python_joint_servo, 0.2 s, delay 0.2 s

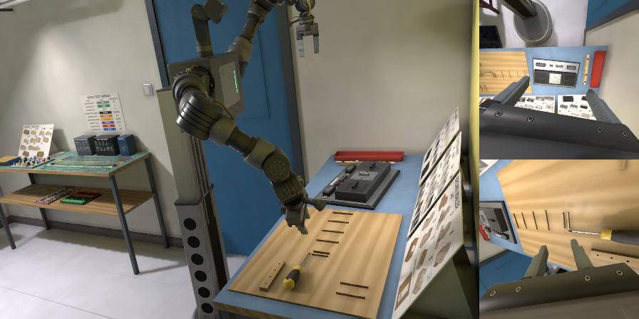R joints 82 67 -124 90 -30 23 -58, 453 -432 153, 11 52 -85, -7 -84 -53, 45. L joints 156 32 -128 109 -78 50 128, 430 289 627, 0 0 -100, 44 90 0, 110. Torso joints 931. Base. Camera 642 -1535 738, -31 91 -30, 95 27 -15
right.servo_j([1.432, 1.173, -2.156, 1.566, -0.524, 0.409, -1.018])
right.gripper.move(0.045)
left.servo_j([2.718, 0.561, -2.238, 1.910, -1.356, 0.879, 2.232])
left.gripper.move(0.110)
torso.move(0.931)
base.move(0.000, 0.000, 0.000)

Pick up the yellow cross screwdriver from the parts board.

right.servo_j([1.353, 1.222, -2.173, 1.386, -0.429, 0.670, -1.813])
right.gripper.move(0.052)
left.servo_j([2.718, 0.561, -2.238, 1.911, -1.355, 0.878, 2.233])
